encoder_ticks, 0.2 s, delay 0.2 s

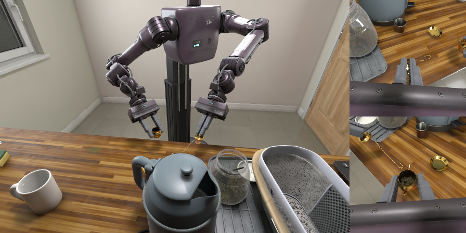R joints -44 37 50 123 -52 -13 57, 417 -452 71, 78 9 -62, 11 -99 0, 35. L joints 89 -14 -111 62 -19 0 102, 533 -331 93, 28 -74 -61, -94 -35 0, 4. Torso joints 776. Camera 922 -678 495, -71 44 -54, 54 84 -3
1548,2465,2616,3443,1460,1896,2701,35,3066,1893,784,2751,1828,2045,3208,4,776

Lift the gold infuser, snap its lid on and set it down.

1609,2540,2520,3481,1440,1894,2725,0,3093,1895,805,2741,1808,2098,3192,0,775
